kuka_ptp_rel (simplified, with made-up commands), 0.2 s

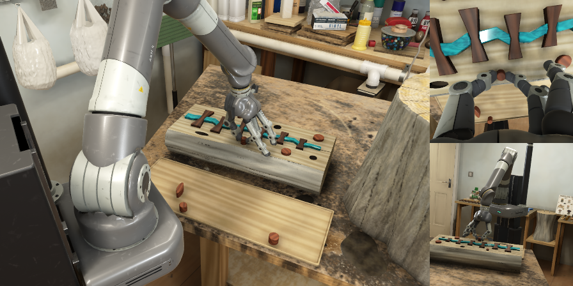R joints -51 36 -26 105 10 41 71, 564 280 139, 15 2 -99, 38 -92 3, 14, tips 0 -21 175, 30 94 176, 0 17 178, -30 102 174. Torso joints 843. Base. Camera -34 -510 794, 43 70 -57, 85 -52 0

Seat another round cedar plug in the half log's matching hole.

PTP_REL {A1 0.14, A2 0.16, A3 0.14, A4 0.06, A5 0.20, A6 -0.28, A7 -0.05}
GRIP(0.0)
